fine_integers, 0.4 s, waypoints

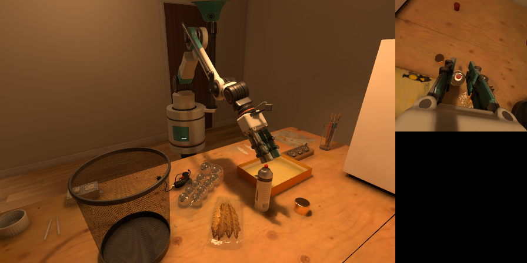R 731 566 241, 41 52 -75, 78 -62 0, 33. Camera 1367 499 578, -89 -26 -38, -27 96 -3
73127,56566,24146,-24175,-11635,-9042,3297

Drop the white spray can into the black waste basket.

73153,56618,21038,-24198,-11645,-9000,10005
